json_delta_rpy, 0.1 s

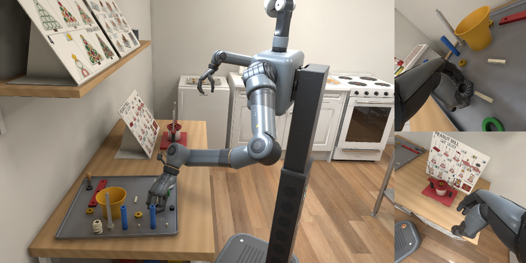R 514 -256 273, -32 13 -94, 83 51 -21, 40, tips 17 18 124, 26 75 125, 6 75 124, -15 75 121. L 305 540 21, 0 2 -100, -4 -100 -2, 49, tips 16 -11 124, 26 -76 125, 6 -76 125, -13 -40 66. Base. Camera -257 1271 739, 44 -81 -40, -87 -49 3

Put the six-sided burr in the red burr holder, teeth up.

{"left": {"position": {"x": 0.0, "y": 0.2, "z": 2.0}, "grip": 0.34, "thumb": {"thumb_x": 0.1, "thumb_y": -1.5, "thumb_z": 0.0}, "index": {"index_x": -0.5, "index_y": 1.5, "index_z": 0.0}, "middle": {"middle_x": 0.0, "middle_y": 1.1, "middle_z": -0.2}, "ring": {"ring_x": 0.0, "ring_y": 0.0, "ring_z": -1.3}}}
